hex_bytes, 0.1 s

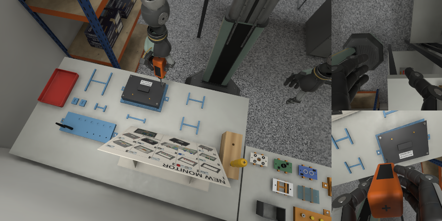R -34 547 394, 0 100 -2, -89 0 46, 36, tips 0 -28 145, 23 22 146, 0 26 146, -23 24 146. L 541 659 324, 1 100 1, -36 1 -93, 69, tips 0 44 145, 23 -43 147, 0 -43 147, -23 -43 147. Base. Camera 789, -2 94 35, 100 2 0

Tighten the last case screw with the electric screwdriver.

8F07C88097FD7F0801D58800800800800800800800800800800800800803807803800800800739800800800800800800800800800800800800800800800
